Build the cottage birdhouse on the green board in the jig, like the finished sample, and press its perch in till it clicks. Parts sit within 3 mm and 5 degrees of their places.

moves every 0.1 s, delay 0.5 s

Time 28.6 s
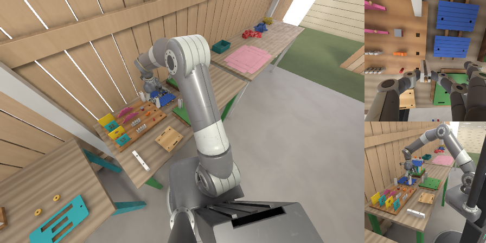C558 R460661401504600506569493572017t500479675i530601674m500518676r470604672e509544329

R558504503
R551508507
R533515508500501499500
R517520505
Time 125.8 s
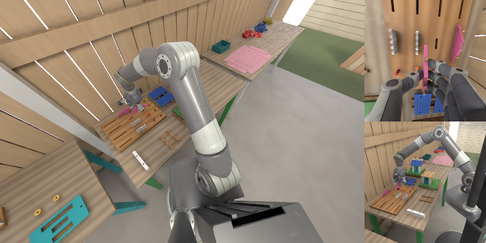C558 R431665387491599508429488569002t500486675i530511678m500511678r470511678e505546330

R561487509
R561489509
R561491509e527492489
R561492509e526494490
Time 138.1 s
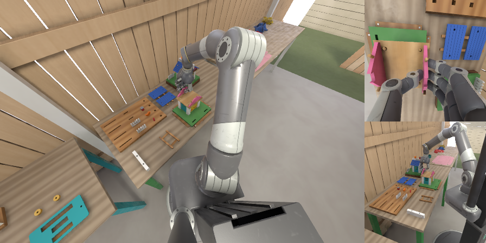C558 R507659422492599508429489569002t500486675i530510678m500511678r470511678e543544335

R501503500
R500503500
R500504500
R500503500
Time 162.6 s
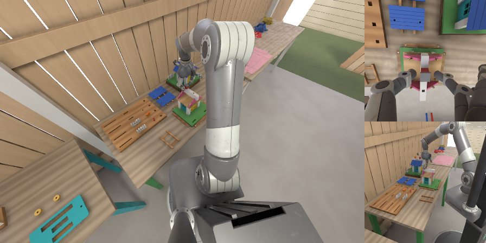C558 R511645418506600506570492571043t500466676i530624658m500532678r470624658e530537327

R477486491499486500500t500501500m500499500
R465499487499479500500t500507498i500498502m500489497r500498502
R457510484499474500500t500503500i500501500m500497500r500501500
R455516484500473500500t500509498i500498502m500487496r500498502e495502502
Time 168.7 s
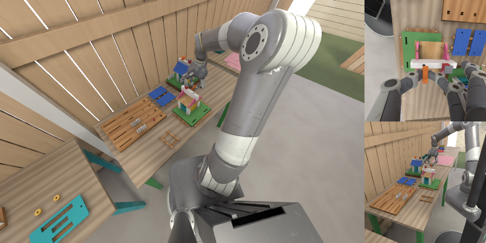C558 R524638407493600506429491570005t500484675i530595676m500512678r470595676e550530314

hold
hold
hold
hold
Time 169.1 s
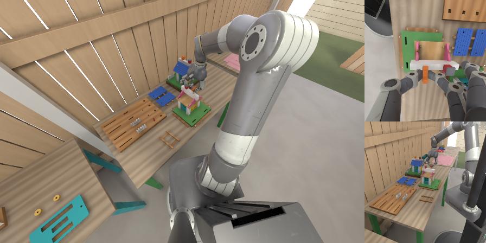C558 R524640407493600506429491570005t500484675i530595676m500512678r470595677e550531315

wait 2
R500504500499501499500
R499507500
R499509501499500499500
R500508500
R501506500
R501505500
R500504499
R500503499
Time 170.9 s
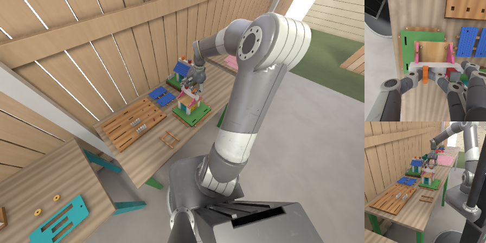C558 R524645407495600505429493571008t500483675i530595676m500514678r470595677e550532318

Rt500496499m500503499
Rt500492500i500509496m500509499r500509496
Rt500492501i500517491m500509500r500517491
Rt500496501i500517490m500506500r500521487
Rt500498501i500516489r500518487
Ri500514489r500512490
R500500500i500511492r500508493
R500499500t500498501i500507495r500505496
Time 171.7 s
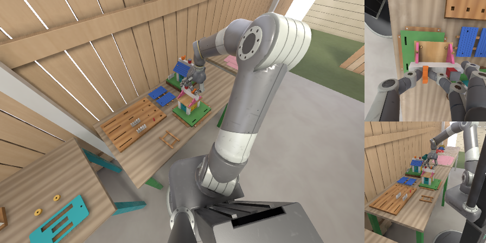C558 R524645407495600505429493571019t500477675i530599674m500520678r470599675e550532318

R500496500
R500490500r500502499
R499482499t500498500m500501501
R497474498500501501500t500499500
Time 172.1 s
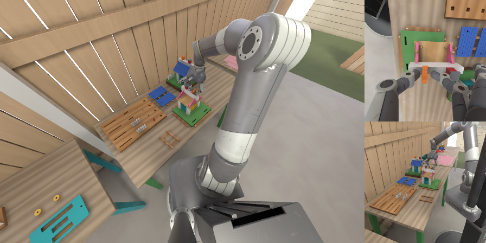C558 R524645407495600505429493571025t500475675i530619661m500524678r470620661e550532318

R488476495499503504500m500501500
R474487490497505508500
R462500486496507511500
R455510483495509513500
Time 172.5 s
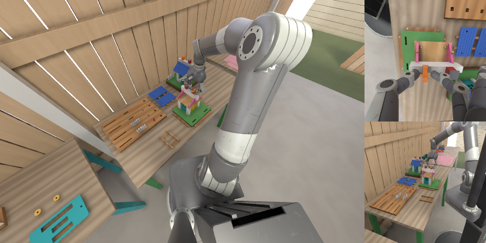C558 R524643407495600505429493571027t500474676i530624657m500524678r470625657e549532317

R452516481495510514500e503503503
R452521481495510514500e504504506
R453524482494510514500e504506510
R453526481493509514500e505508515
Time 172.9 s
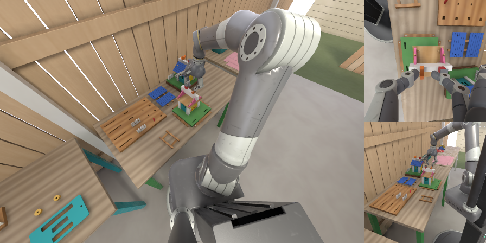C558 R515634403487599503434489575029t500473676i530624657m500525678r470625657e548529313

R453528482493509513500e506511518
R454530482493509513500
R455533482493508513500
R457534483493508513500
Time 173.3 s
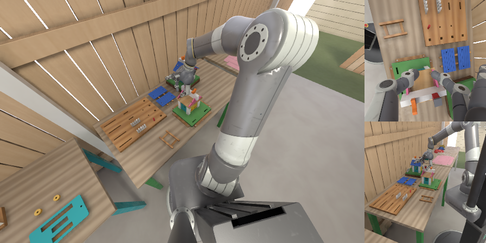C558 R494642395468595499449484585029t500473676i530624657m500525678r470625657e548531315

R459537484493507512500
R461540485493507511500
R468540487494506509500
R479537492497504507500
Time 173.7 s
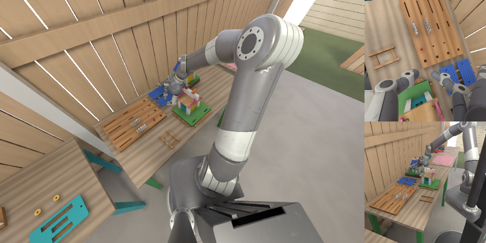C558 R473654387450586494464486592029t500473676i530624657m500525678r470625657e551537325

R489528495499502504500
R497518498
R500510500
R500506500
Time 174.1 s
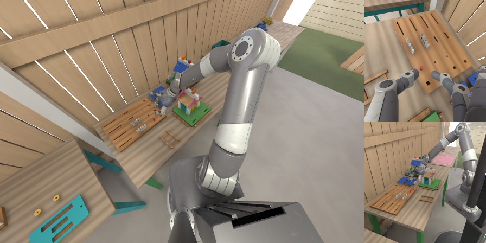C558 R455670379436576491476492597029t500473676i530624657m500525678r470625657e554551341

R500503500500500500500
R500501500
hold
hold
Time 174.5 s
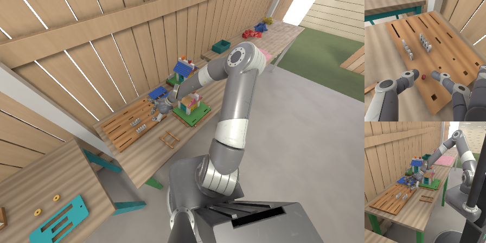C558 R451681378432573491479493597029t500473676i530624657m500525678r470625657e556560347

R500508500t500506499m500495500
R499515499
R499516499t500506500
R500513500t500505500m500495500
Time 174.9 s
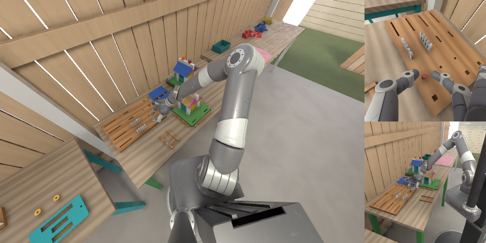C558 R451682378432573491479493597029t500473676i530624657m500525678r470625657e556560348

R501507500t500504500m500495500
Rt500505500m500495500
Rt500505500m500495500
Rt500505500m500495500
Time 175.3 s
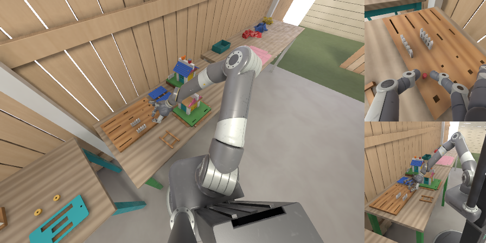C558 R451686378432573490479493597021t500477676i530624657m500521678r470625657e556563349

R500499500t500505498m500491496r500499501
R500492500t500515492i500497503m500475487r500496503
R501484498499502498500t500525487i500493506m500462477r500492506
R508477494496507493500t500526486i500491507m500460476r500493506e486465478
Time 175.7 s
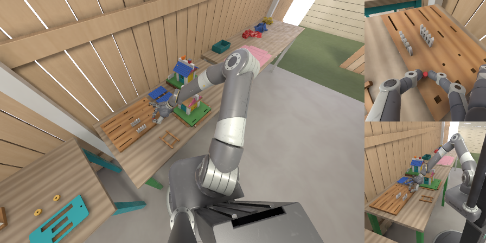C558 R451689378432573491479493597010t500483676i530624657m500516678r470625657e557566351

R514474488493513487500t500526486i500490508r500492506e477452467
R519477485491518483500i500493505m500460476r500492506e469449460
R522482484490522482500i500497502r500492506e462453456
R524487485490525482500t500525487i500498501r500492505e457459454
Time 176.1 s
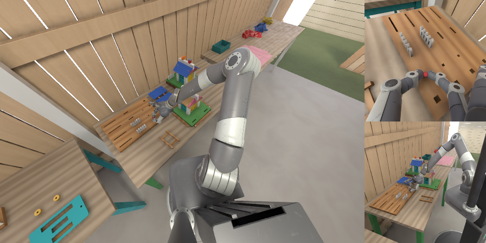C558 R451686378432573491479493598006t500485675i530623659m500513677r470622660e557565350

R525489486490526483500i500497502r500492505
R525489487491527484500i500496502r500496503
R526490488492528484500i500496502r500495503
R527493489492530485500i500497502r500498501
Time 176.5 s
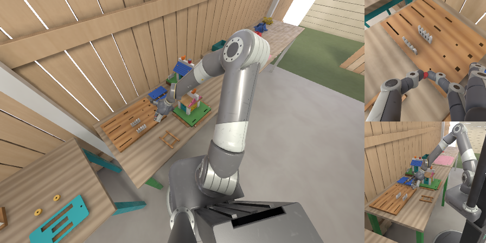C558 R460676372449586496507508599005t500485675i530609669m500513677r470611668e544542332

R528494490493531486500i500495502r500501499
R529496491494531488500i500496502r500500499
R528497493495532489500r500498501
R528497495496533490500i500496502r500496502
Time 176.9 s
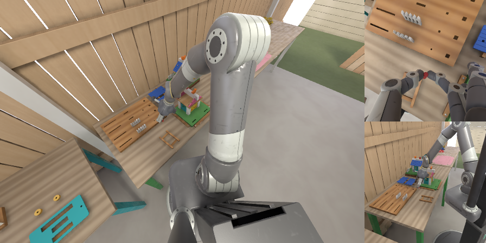C558 R471672366470596501549515586005t500485675i530605672m500513677r470604672e528530314

R529498496497533492500r500495502
R529499497497534494500
R529500499498534495500
R529502501498534496500i500498501r500497501
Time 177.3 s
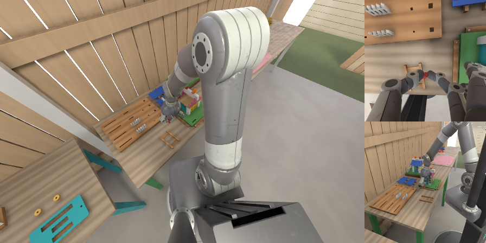C558 R484670363488599501585510552005t500485675i530601674m500513677r470602673e522526304

R528502502499534498500
R528502503500533500500
R527503505500533501500
R527504506500534502500
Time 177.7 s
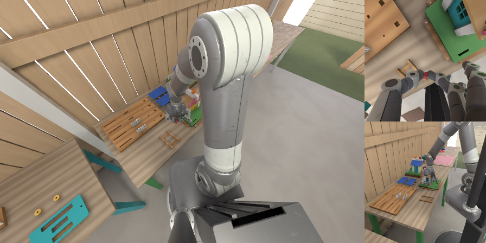C558 R497669361498600501600502502005t500485675i530597676m500513677r470597675e521525301

R527505508501534504500
R526505509501533506500
R525506510501533508500
R524507512501532510500
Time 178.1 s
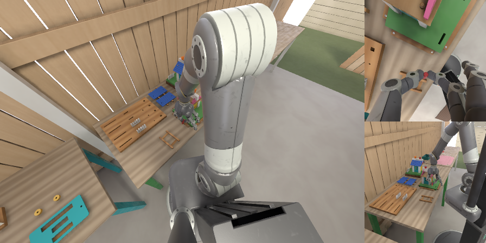C557 R509670363498600500588502452005t500485675i530596676m500513677r470595676e523525301

R523508512501532511500
R523509514502531513500
R521510515502530515500
R520511516501529517500e530509520
